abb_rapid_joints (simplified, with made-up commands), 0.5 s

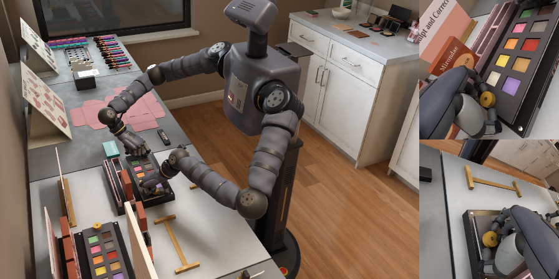R joints 61 40 -77 77 106 -91 -109, 470 -207 39, 0 1 -100, -78 63 1, 19, tips 17 23 107, 17 70 107, 7 43 73, -10 40 63, -22 40 57. L joints 46 37 -73 113 31 -63 40, 472 49 40, 0 0 -100, -82 58 0, 20, tips 18 -23 106, 17 -70 108, 6 -45 64, -10 -42 57, -22 -41 52. Torso joints 720. Base. Camera 726 1104 1019, -34 -75 -56, -91 41 1
T_ROB_R: MoveAbsJ [61.3,40.3,-76.8,76.7,106.0,-90.6,-109.0], v10, fine, tool0;
T_ROB_R: g_MoveTo 18.7;
T_ROB_R: Set_thumb [16.7,23.1,106.6];
T_ROB_R: Set_index [17.0,70.4,107.2];
T_ROB_R: Set_middle [6.6,43.3,73.1];
T_ROB_R: Set_ring [-10.2,40.0,62.5];
T_ROB_R: Set_little [-21.9,39.8,56.5];
T_ROB_L: MoveAbsJ [46.0,36.6,-73.0,112.8,31.2,-62.8,39.7], v10, fine, tool0;
T_ROB_L: g_MoveTo 19.7;
T_ROB_L: Set_thumb [17.7,-22.8,105.7];
T_ROB_L: Set_index [16.9,-70.4,108.0];
T_ROB_L: Set_middle [6.5,-44.7,63.5];
T_ROB_L: Set_ring [-10.1,-42.1,57.1];
T_ROB_L: Set_little [-22.2,-41.4,51.9];
Set_torso [720.0];
Set_base [0.0,0.0,0.0];

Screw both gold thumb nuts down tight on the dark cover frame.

T_ROB_R: MoveAbsJ [61.4,40.4,-77.1,77.2,105.4,-90.5,-108.3], v10, fine, tool0;
T_ROB_R: g_MoveTo 5.6;
T_ROB_R: Set_thumb [17.8,34.1,106.6];
T_ROB_R: Set_index [18.0,59.4,108.2];
T_ROB_R: Set_middle [6.6,43.3,73.5];
T_ROB_R: Set_ring [-10.2,39.8,65.2];
T_ROB_R: Set_little [-21.0,38.8,59.6];
T_ROB_L: MoveAbsJ [45.8,36.4,-72.8,112.5,31.1,-63.1,40.2], v10, fine, tool0;
T_ROB_L: g_MoveTo 6.4;
T_ROB_L: Set_thumb [17.7,-33.8,106.7];
T_ROB_L: Set_index [18.7,-60.1,107.8];
T_ROB_L: Set_middle [6.5,-43.7,74.5];
T_ROB_L: Set_ring [-10.0,-40.0,66.1];
T_ROB_L: Set_little [-21.2,-39.4,59.9];
